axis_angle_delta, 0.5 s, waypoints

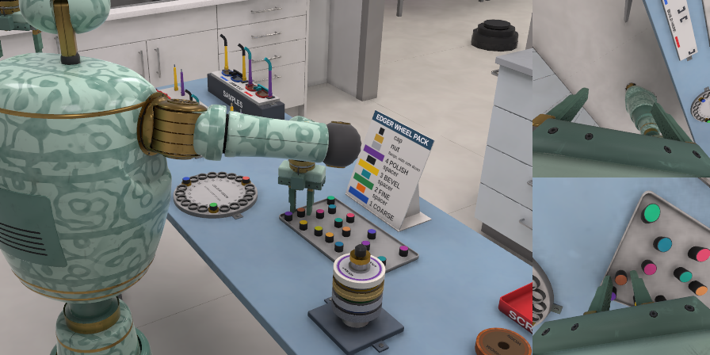R 435 -341 26, 0 0 -100, 11 -99 0, 32. L 394 483 336, 0 0 -100, 23 -97 0, 110. Base. Camera -941 -879 911, 80 37 -47, 42 -91 0

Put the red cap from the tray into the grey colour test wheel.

right position: 0.1 0.0 -0.1; rotation: 0.25 -0.96 -0.13 0.1; gripper: 0.0
left position: 0.0 0.0 0.0
base: 0.0 0.0 0.0
